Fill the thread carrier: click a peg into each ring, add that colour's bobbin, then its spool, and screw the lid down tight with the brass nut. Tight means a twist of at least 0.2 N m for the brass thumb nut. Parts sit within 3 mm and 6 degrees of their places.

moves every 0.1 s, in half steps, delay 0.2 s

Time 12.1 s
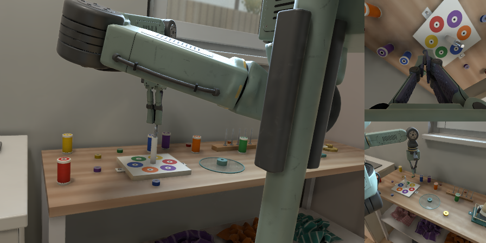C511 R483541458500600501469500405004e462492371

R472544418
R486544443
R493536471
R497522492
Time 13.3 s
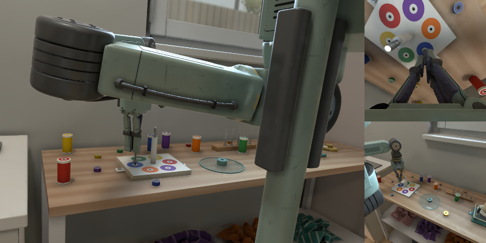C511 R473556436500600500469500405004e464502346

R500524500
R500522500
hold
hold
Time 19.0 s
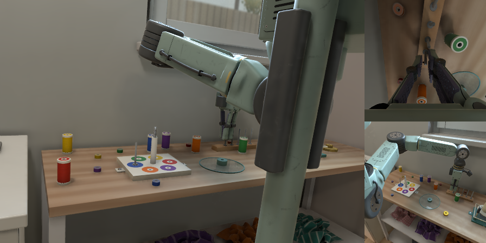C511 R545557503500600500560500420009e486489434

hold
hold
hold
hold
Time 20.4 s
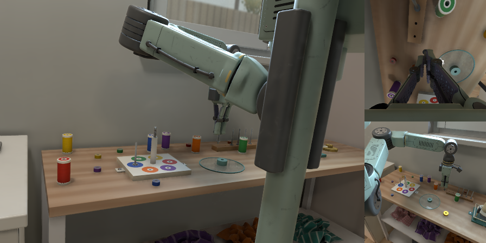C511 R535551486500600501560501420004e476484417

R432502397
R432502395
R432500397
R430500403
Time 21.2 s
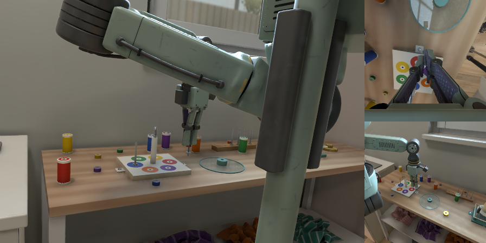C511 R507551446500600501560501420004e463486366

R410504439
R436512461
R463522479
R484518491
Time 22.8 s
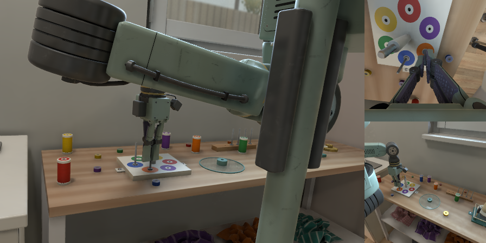C511 R484558427500600500560500420004e468496339

R500508500
R500502500
R500500500
R500498500
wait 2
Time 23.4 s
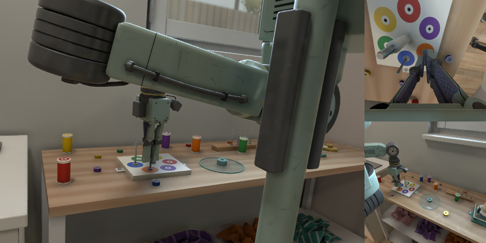C511 R484558428500600500560500420004e468496338

R500498500500500500511
hold
hold
hold
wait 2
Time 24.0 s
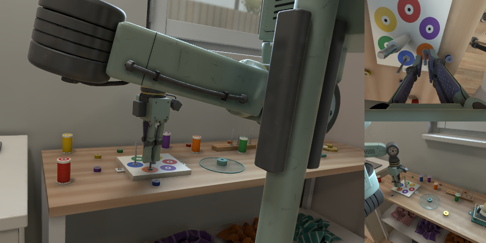C511 R484558427500600500560500420017e468496338

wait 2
R500478500
R502452501
R509422505
R521412513
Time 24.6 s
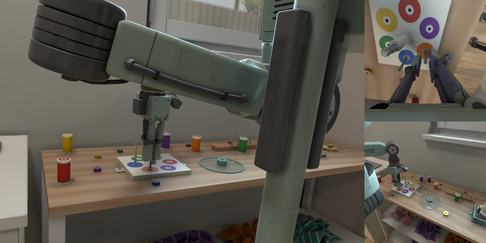C511 R484555428500600500560500420017e468495338

R549432529
R576466544
R591490560
R589500568
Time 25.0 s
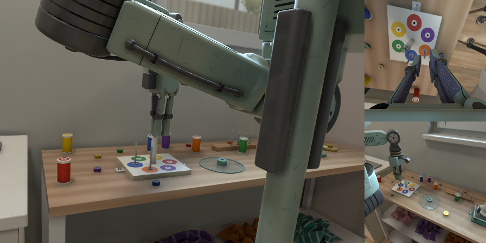C511 R491540431500600500560500420017e469487342

R584504574e477502622
R579506580e482510629
R573508586
R568506590e508490626
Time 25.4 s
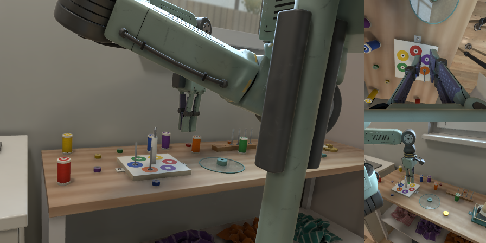C511 R508540445499600500560500420017e466481363

R565504590e510514627
R564504591e517524625
R561506592
R564504594
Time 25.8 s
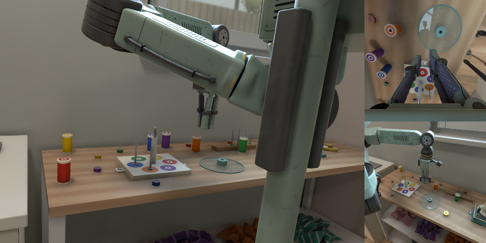C511 R522541463500600499560500420017e466482390

R564504594
R561506592
R563506593
R563504593
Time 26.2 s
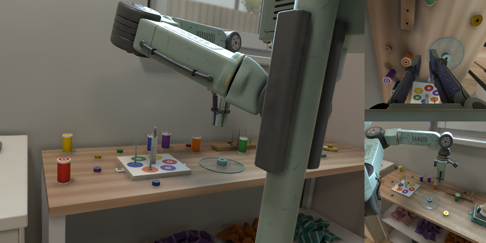C511 R535542482500600499560500420017e473483413

R558504586
R551506578
R534516555
R518522531
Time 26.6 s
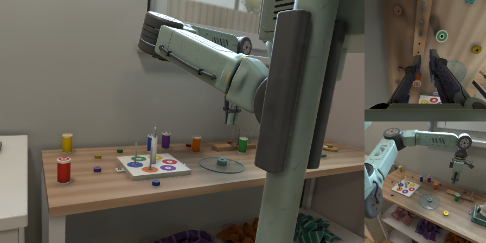C511 R548543500500600499560499420017e486484432

R504516511
hold
hold
R500500500
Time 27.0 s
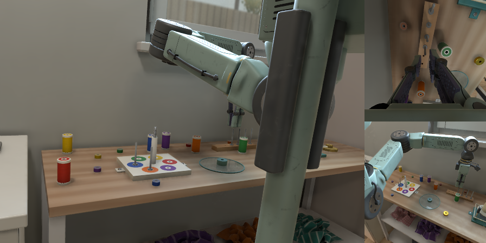C511 R552546506500600500560500420017e492486439

R500502500
R500514500
R500528500
R500540500
R500544500
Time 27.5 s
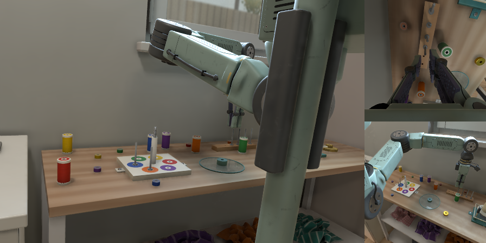C511 R552547506500600500560500420017e491487439

R500538500
R500530500
R500516500
hold
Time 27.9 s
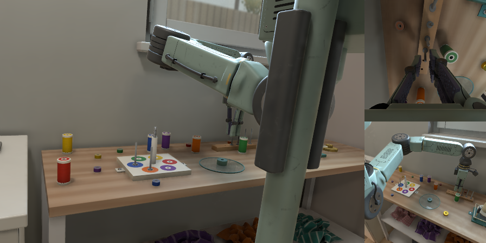C511 R552555506500600500560500420017e491491439

hold
R500500500500500500483
hold
hold
hold
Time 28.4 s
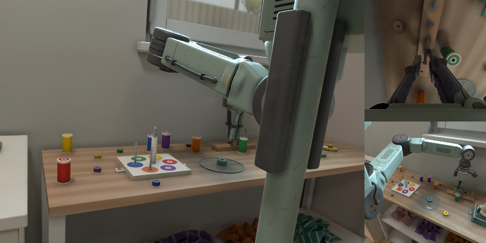C511 R552557506500600500560500420017e491491439

hold
hold
hold
hold
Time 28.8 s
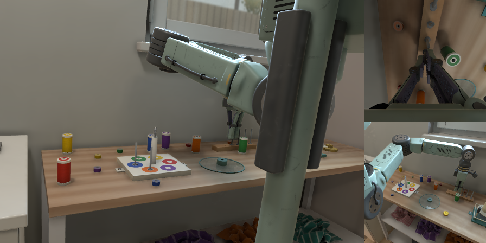C511 R552557506500600500560500420004e491491440

hold
hold
R500480500
R495462496
R473454479500498500500
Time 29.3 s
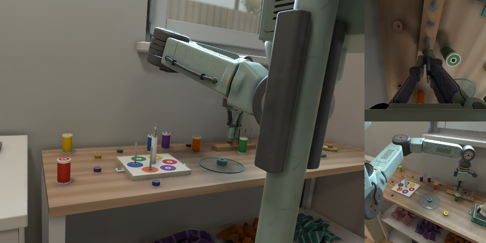C511 R552557506500600500560500420004e491491440

R446458459500496500500
R425464443498496499500
R419468438498496499500
R414472434497494500500
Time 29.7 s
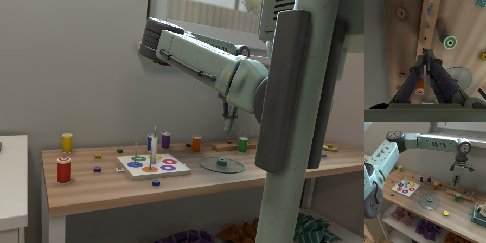C511 R545548501500600501561501421004e487487434

R416474436499494502500
R414476434500494500500
R413482433500494500500
R410490433497494500500
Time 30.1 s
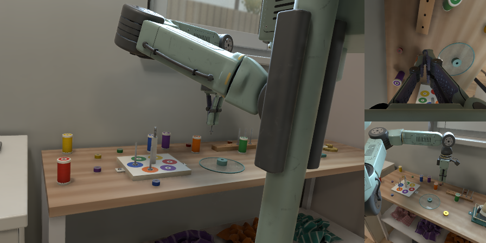C511 R527542487500600501564500423004e475484417

R411498435497494500500
R413506433
R413512433500494500500
R414520434499494502500
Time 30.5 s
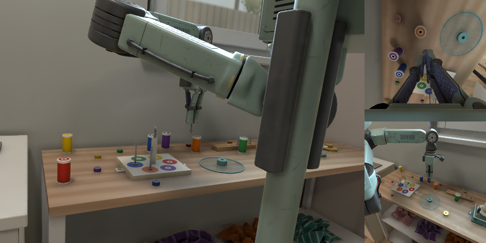C511 R509541474500600500567500426004e467484397

R414526434499494502500
R416530436499494502500
R416532436500494500500
R420530440500494500500
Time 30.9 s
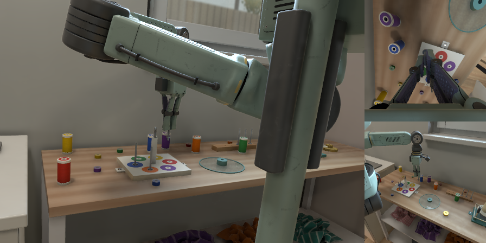C511 R492545460500600500570500429004e463488377

R428528446
R452528464499498502500
R476530482
R492520494
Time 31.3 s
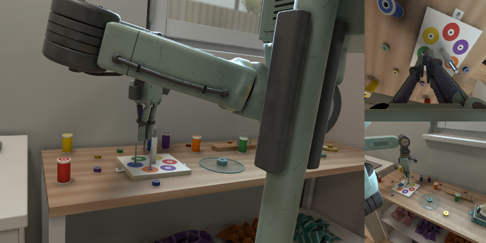C511 R476551448500600501572500431004e462493360

hold
hold
hold
R500506503
R500514503
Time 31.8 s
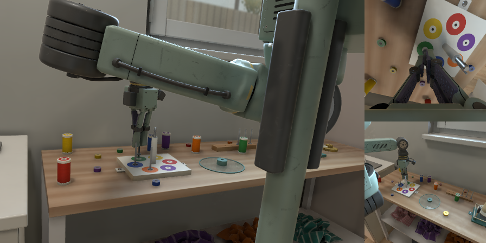C511 R474554447500600500572500431004e462495357

R502520501
R501518498
R500520500
R500524500
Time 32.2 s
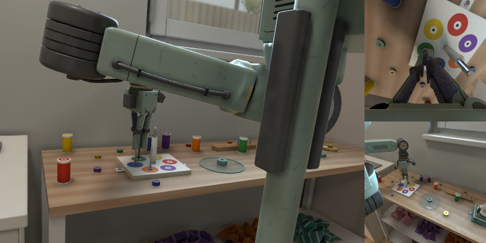C511 R474556447500600500573500431004e462496358

R500522500
hold
hold
R500508500
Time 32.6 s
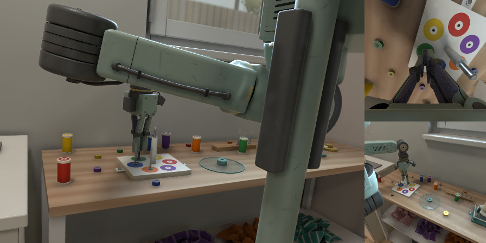C511 R474558447500600501573501431004e462497357

R500504500
R500500500
R500498500
hold
hold
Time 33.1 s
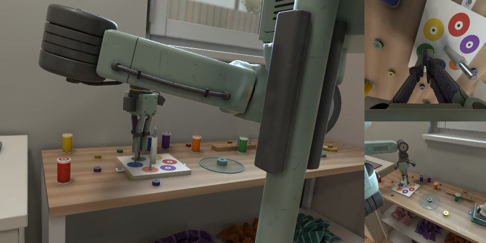C511 R474558447500600500573500431004e462497357

R500498500500500500511
hold
hold
hold
hold
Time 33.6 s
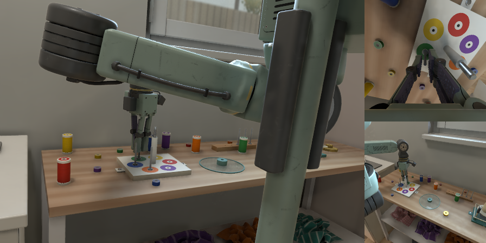C511 R474558447500600500573500431017e462497357

hold
R500474500
R503446503
R515418510
R533412526500502500500
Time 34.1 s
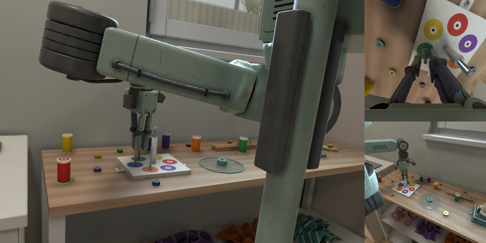C511 R474554447500600500573500431017e462496357

R559436545498506499500
R583470563498508499500
R595496571498508499500
R598504573500508500500
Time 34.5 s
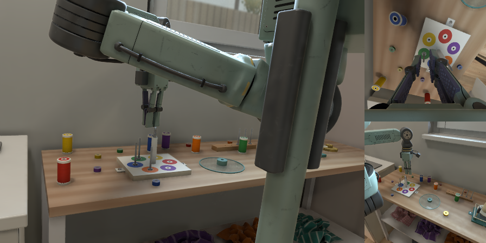C511 R483540454500600500571500429017e463488364

R598506570500508500500
R596504572500508500500
R598504573501510498500
R595506571501510498500
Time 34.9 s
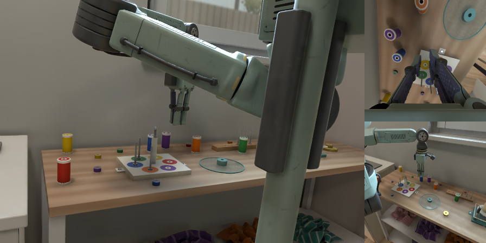C511 R503540468500600499567500425017e464484384

R595506571503508500500
R595506571503508500500
R595504571501508498500
R595504571500508500500
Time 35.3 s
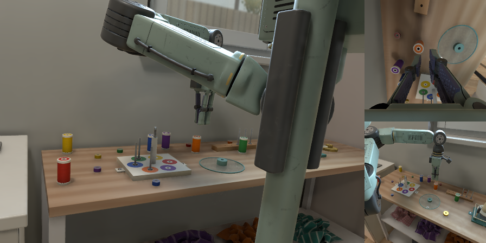C511 R523541483500600500562500421017e470483406

R596504572500508500500
R598506573503510500500
R593506569503510500500
R584506564503508500500
